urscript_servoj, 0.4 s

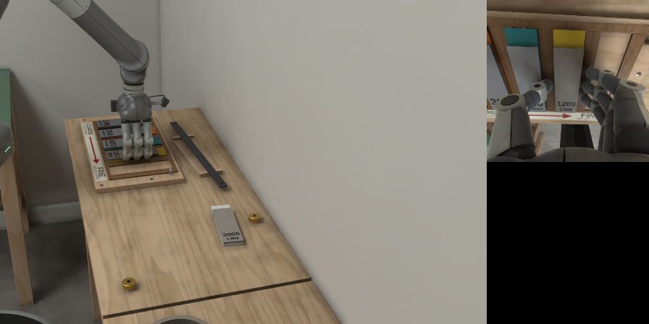R joints -65 33 -30 110 10 52 76, 438 332 49, -3 -1 -100, 39 -92 0, 56, tips 0 -41 176, 30 40 178, 0 39 178, -30 39 178. Torso joints 750. Base. Camera 871 -1307 911, -6 88 -47, 100 9 4
servoj([-1.1409, 0.5826, -0.5202, 1.9197, 0.1725, 0.9042, 1.3192])
rq_move(161)
set_thumb([0.000, -0.041, 0.176])
set_index([0.030, 0.040, 0.178])
set_middle([0.000, 0.039, 0.178])
set_ring([-0.030, 0.039, 0.178])
set_torso([0.750])
set_base([0.000, 0.000, 0.0000])

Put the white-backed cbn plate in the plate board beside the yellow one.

servoj([-1.0925, 0.4456, -0.5377, 1.9873, 0.1226, 0.8230, 1.1826])
rq_move(159)
set_thumb([0.000, -0.042, 0.176])
set_index([0.030, 0.039, 0.178])
set_base([0.000, 0.000, 0.0002])
